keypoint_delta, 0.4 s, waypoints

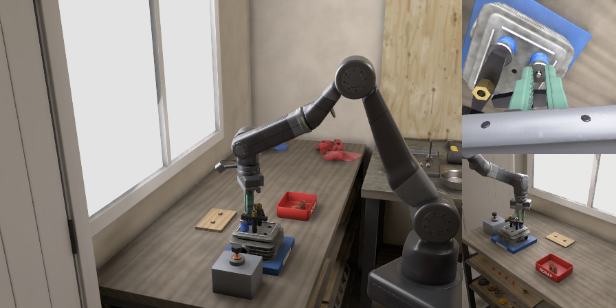R 34 641 1383, -1 100 0, -21 0 98, 13. Base. Camera 785, -1 31 95, 100 4 0

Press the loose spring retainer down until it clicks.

R499498501506501479498501518 B500500500
